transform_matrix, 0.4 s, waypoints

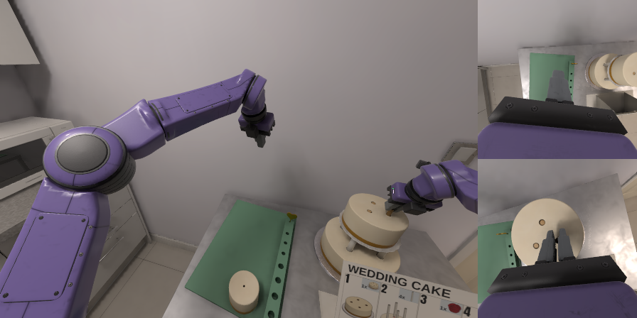R 673 -324 308, 50 -3 -87, -6 -100 0, 11. L 668 118 476, 49 -11 -87, -21 -98 0, 0. Base. Camera 137 27 720, 82 27 -50, 31 -95 0
right matrix: 0.865 -0.061 0.497 0.673 -0.052 -0.998 -0.031 -0.324 0.498 0.000 -0.867 0.308; gripper: 0.011
left matrix: 0.848 -0.210 0.486 0.668 -0.181 -0.978 -0.107 0.118 0.498 0.002 -0.867 0.476; gripper: 0.000
base: 0.000 0.000 0.000

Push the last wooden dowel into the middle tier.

right matrix: 0.864 -0.060 0.500 0.671 -0.048 -0.998 -0.037 -0.324 0.502 0.008 -0.865 0.295; gripper: 0.000
left matrix: 0.848 -0.210 0.487 0.668 -0.180 -0.978 -0.107 0.118 0.498 0.003 -0.867 0.475
